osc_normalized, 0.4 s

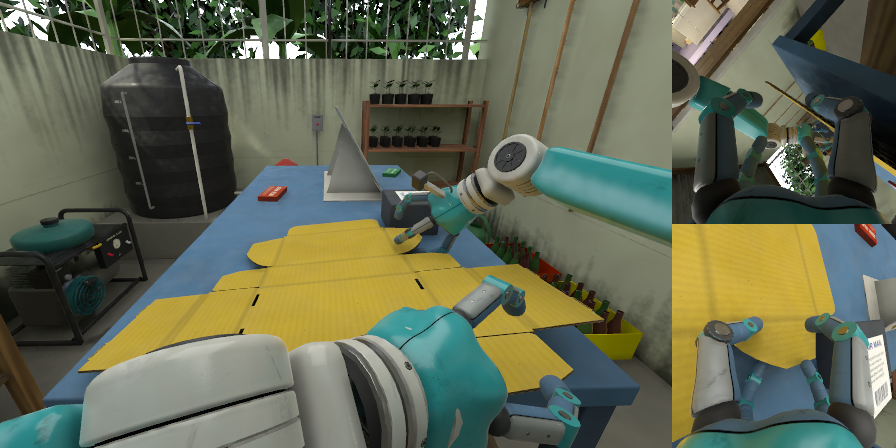R 682 -140 51, 50 54 -68, 73 -68 0, 63, tips 0 -38 123, 38 0 123, 0 38 123, -38 0 123. L 348 -122 97, 54 -78 -32, -19 25 -95, 64, tips 0 39 123, 39 0 123, 0 -38 123, -39 0 123. Base. Head 0 22. Camera 169 0 277, 93 0 -38, 0 -100 0

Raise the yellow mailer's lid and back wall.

[0.056, 0.097, -0.004, 0.000, 0.000, 0.000, -0.01, 0.000, 0.000, 0.000, 0.000, 0.000, 0.000, 0.000, 0.000, 0.000, 0.000, 0.000, 0.000, 0.000, 0.000, 0.000, 0.000, 0.000, 0.000, -0.01, 0.000, -0.002, -0.006, 0.000, 0.000, 0.000, 0.000, 0.000, 0.000, 0.000, 0.000, 0.000, 0.000, 0.000, 0.000, 0.000, 0.000]
